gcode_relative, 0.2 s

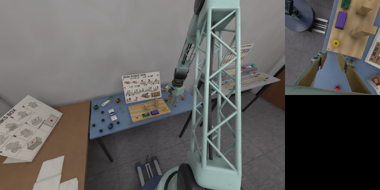R 636 -306 88, 0 2 -100, 99 12 0, 52. Base. Camera 60 184 826, 71 -23 -66, -31 -95 0

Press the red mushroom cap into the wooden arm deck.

G91 G1 X19.0 Y-47.6 Z0.2 A-0.1 B-0.1 C2.0 S52.0
